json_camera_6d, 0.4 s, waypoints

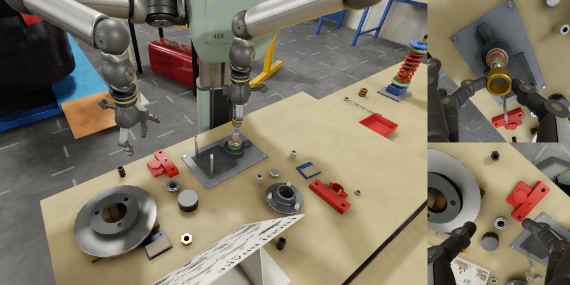R -236 -2 767, -2 73 68, 28 -65 71, 63, tips 0 -41 145, 23 103 129, 0 40 146, -23 103 129. L 83 -84 888, 0 75 66, 2 66 -75, 29, tips 0 24 145, 23 -82 144, 0 -22 146, -23 -82 144. Base. Camera 707, 1 -74 -67
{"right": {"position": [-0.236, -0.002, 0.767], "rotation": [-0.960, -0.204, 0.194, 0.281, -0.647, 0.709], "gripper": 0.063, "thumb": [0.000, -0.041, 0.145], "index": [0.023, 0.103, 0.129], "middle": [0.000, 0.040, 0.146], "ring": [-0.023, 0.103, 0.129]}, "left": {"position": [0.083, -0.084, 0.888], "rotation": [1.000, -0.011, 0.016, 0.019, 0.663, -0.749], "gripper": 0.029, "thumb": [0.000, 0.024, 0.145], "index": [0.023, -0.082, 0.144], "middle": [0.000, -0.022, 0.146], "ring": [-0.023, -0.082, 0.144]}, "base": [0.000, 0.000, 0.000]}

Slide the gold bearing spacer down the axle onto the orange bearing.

{"right": {"position": [-0.236, -0.002, 0.767], "rotation": [-0.960, -0.204, 0.195, 0.281, -0.647, 0.709], "gripper": 0.063, "thumb": [0.000, -0.041, 0.145], "index": [0.023, 0.102, 0.129], "middle": [0.000, 0.040, 0.146], "ring": [-0.023, 0.102, 0.129]}, "left": {"position": [0.081, -0.064, 0.911], "rotation": [1.000, -0.023, 0.004, 0.019, 0.664, -0.748], "gripper": 0.014, "thumb": [0.000, 0.014, 0.142], "index": [0.023, -0.081, 0.144], "middle": [0.000, -0.006, 0.141], "ring": [-0.023, -0.081, 0.144]}, "base": [0.000, 0.000, 0.000]}
